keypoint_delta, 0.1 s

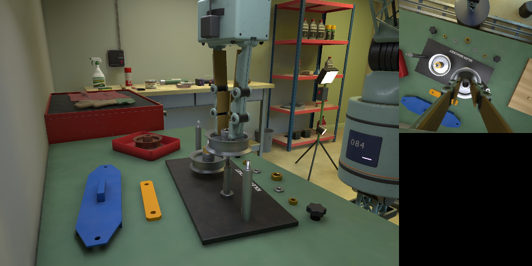R 61 136 533, 0 100 0, 56 0 -83, 31. Camera 314, 0 28 96, 100 0 0

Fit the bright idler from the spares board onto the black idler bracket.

R500504500517500473482500524
